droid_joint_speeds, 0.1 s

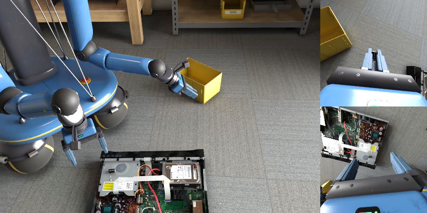R joints -22 14 103 0 -111 -142, 490 -48 297, 8 4 -100, -28 -96 -6, 94. L joints 36 -12 98 -21 -46 -150, 392 510 179, 39 59 -71, 84 -55 0, 14. Torso joints 90. Camera 1134 -207 1032, -61 43 -67, 62 78 -6

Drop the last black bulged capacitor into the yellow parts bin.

[0.00, 0.00, 0.00, 0.00, 0.00, 0.00, 0.00, 0.56, 0.11, -0.14, -0.05, 0.04, 0.06, 1.00, 0.000]
